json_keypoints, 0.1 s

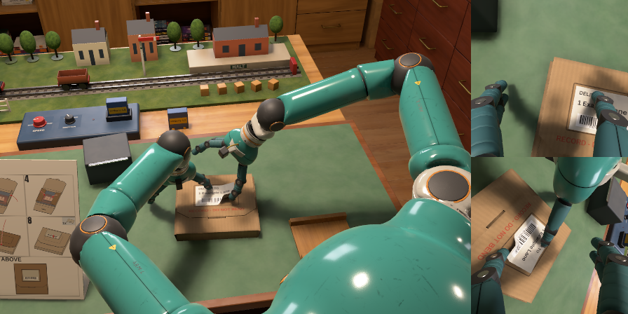R 588 -134 88, 44 36 -82, 87 6 49, 126, tips 0 -73 145, 12 72 146, -12 72 147. L 637 -51 37, 33 -20 -92, -45 -89 3, 126, tips 0 76 145, 12 -74 147, -12 -74 147. Base. Camera -163 404 920, 60 -48 -65, -62 -78 0
{"right": {"points": [535.7, -177.4, 187.0, 524.8, -138.3, 52.5, 651.8, -129.1, 124.2], "thumb": [0.0, -73.3, 145.3], "index": [11.5, 72.2, 146.4], "middle": [-11.5, 72.3, 146.5]}, "left": {"points": [597.1, -27.4, 148.1, 604.3, -116.6, 39.8, 669.5, 14.0, 35.1], "thumb": [0.0, 75.8, 145.1], "index": [11.5, -73.6, 146.7], "middle": [-11.5, -74.1, 146.8]}, "base": [0.0, 0.0, 0.000]}

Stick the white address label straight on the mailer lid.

{"right": {"points": [531.4, -177.2, 182.6, 520.6, -138.5, 48.0, 647.6, -129.7, 119.6], "thumb": [0.0, -73.3, 145.1], "index": [11.5, 72.3, 146.5], "middle": [-11.5, 72.2, 146.6]}, "left": {"points": [595.9, -29.9, 140.6, 605.9, -111.7, 29.3, 667.3, 11.9, 29.6], "thumb": [0.0, 68.0, 148.0], "index": [11.5, -73.0, 146.4], "middle": [-11.5, -73.3, 146.6]}, "base": [0.0, -0.1, 0.000]}
